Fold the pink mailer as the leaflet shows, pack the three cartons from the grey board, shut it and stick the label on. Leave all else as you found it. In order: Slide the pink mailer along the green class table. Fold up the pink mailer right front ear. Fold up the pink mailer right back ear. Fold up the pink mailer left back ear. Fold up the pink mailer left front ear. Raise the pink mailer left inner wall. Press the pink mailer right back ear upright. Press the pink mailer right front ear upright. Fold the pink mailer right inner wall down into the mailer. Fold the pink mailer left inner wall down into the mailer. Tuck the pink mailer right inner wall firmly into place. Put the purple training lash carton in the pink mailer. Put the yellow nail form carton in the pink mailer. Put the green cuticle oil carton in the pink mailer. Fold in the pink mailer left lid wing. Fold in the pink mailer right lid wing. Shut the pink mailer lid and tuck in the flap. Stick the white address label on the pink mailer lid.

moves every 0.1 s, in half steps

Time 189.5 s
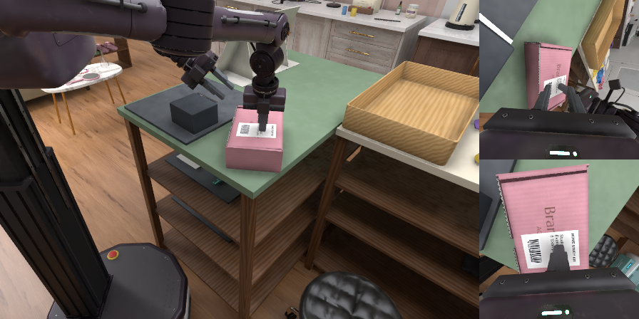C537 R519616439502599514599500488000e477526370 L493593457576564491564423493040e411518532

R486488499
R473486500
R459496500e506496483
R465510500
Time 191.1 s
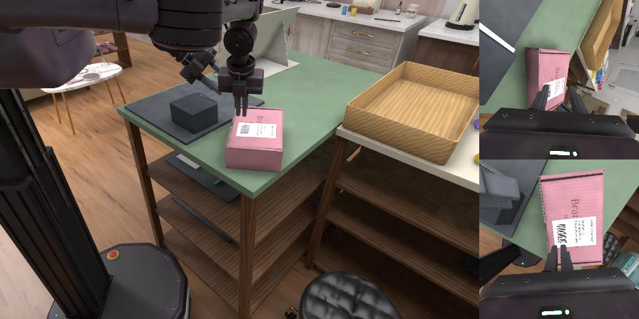C537 R502599433503598517599500487006e483516350 L492592459576564491564423493040e407517533

R480418431506500499540e498424417
R486448457504500501535e495452453
R493480486e498484485
R498498500
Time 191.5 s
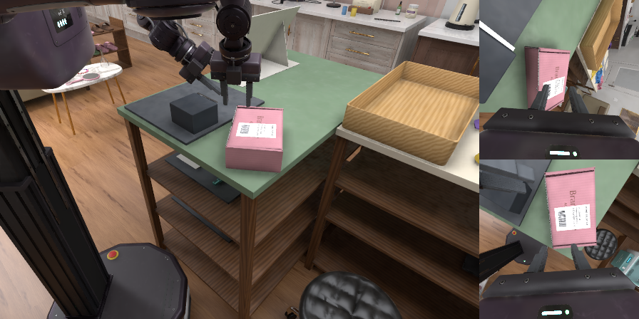C537 R500587423503598521599500487048e482505338 L492592459576564491564423493040e407517533

hold
hold
hold
R497498495
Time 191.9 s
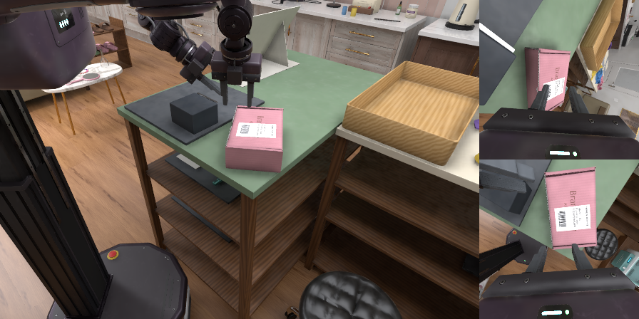C537 R500587423502598521599500487050e482506338 L492592459576564491564423493040e407517533

hold
hold
hold
hold
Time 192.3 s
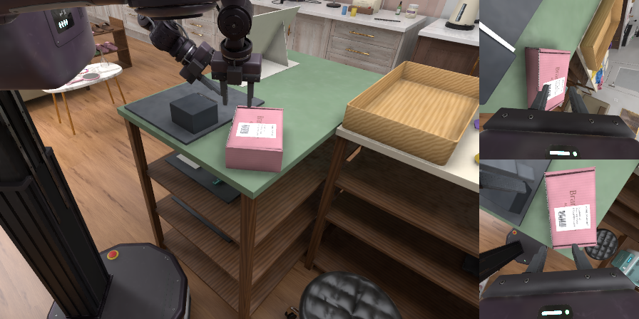C537 R500587423502598521599500487050e482506338 L492592459576564491564423493040e407517533

hold
hold
hold
hold
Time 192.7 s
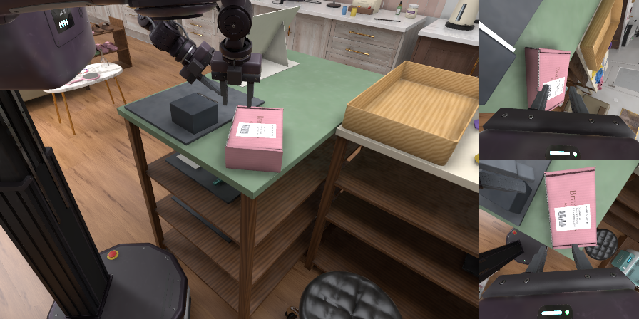C537 R500587423502598521599500487050e482506338 L492592459576564491564423493040e407517533

hold
hold
hold
hold
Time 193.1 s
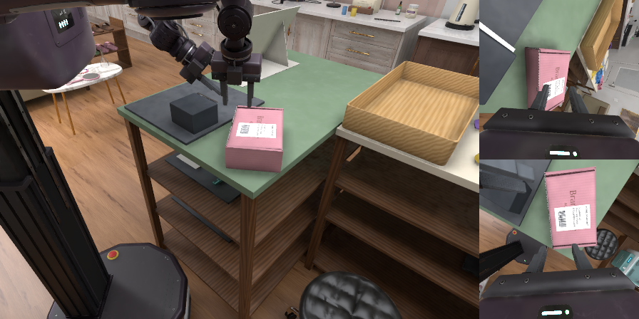C537 R500587423502598521599500487050e482506338 L492592459576564491564423493040e407517533

done
